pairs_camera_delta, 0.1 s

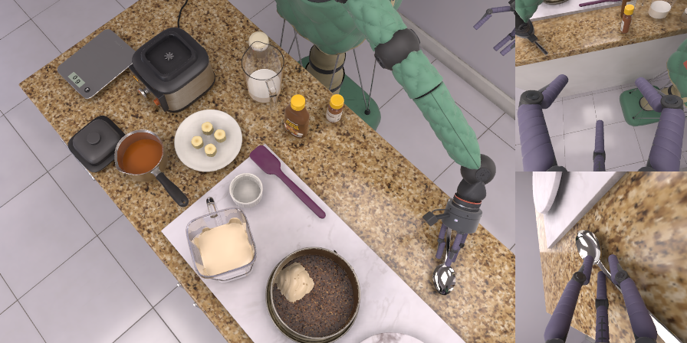R 488 221 1176, -16 93 34, -74 -34 58, 28. L 608 -333 1197, -63 63 46, -72 -69 -4, 102. Camera 1223, -5 -36 -93

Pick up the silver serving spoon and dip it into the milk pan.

R: position x=+0 y=+0 z=+0 rotation rx=+0.0 ry=-0.1 rz=+0.0 grip=-20 | L: position x=+0 y=+0 z=+0
